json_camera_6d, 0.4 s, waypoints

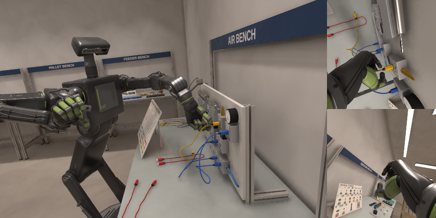R -219 24 549, 75 38 -55, 2 -84 -55, 14, tips 18 26 106, 17 68 108, 6 43 74, -10 40 66, -22 39 60. L 196 74 795, 57 57 -59, -9 -66 -74, 6, tips 17 -32 106, 18 -61 108, 7 -44 74, -10 -40 66, -21 -39 59. Base. Camera 554, -11 -96 -25
{"right": {"position": [-0.219, 0.024, 0.549], "rotation": [0.664, -0.400, 0.632, 0.020, -0.835, -0.550], "gripper": 0.014, "thumb": [0.018, 0.026, 0.106], "index": [0.017, 0.068, 0.108], "middle": [0.006, 0.043, 0.074], "ring": [-0.010, 0.040, 0.066], "little": [-0.022, 0.039, 0.060]}, "left": {"position": [0.196, 0.074, 0.795], "rotation": [0.815, -0.479, 0.326, -0.095, -0.665, -0.741], "gripper": 0.006, "thumb": [0.017, -0.032, 0.106], "index": [0.018, -0.061, 0.108], "middle": [0.007, -0.044, 0.074], "ring": [-0.010, -0.040, 0.066], "little": [-0.021, -0.039, 0.059]}, "base": [0.000, 0.000, 0.000]}

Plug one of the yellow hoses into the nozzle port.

{"right": {"position": [-0.218, 0.023, 0.549], "rotation": [0.664, -0.400, 0.632, 0.020, -0.835, -0.549], "gripper": 0.015, "thumb": [0.018, 0.026, 0.107], "index": [0.017, 0.068, 0.108], "middle": [0.006, 0.043, 0.074], "ring": [-0.010, 0.040, 0.066], "little": [-0.022, 0.039, 0.060]}, "left": {"position": [0.196, 0.074, 0.795], "rotation": [0.815, -0.479, 0.326, -0.095, -0.665, -0.741], "gripper": 0.000, "thumb": [0.017, -0.038, 0.104], "index": [0.019, -0.052, 0.105], "middle": [0.007, -0.044, 0.073], "ring": [-0.010, -0.041, 0.066], "little": [-0.021, -0.039, 0.059]}, "base": [0.000, 0.000, 0.000]}
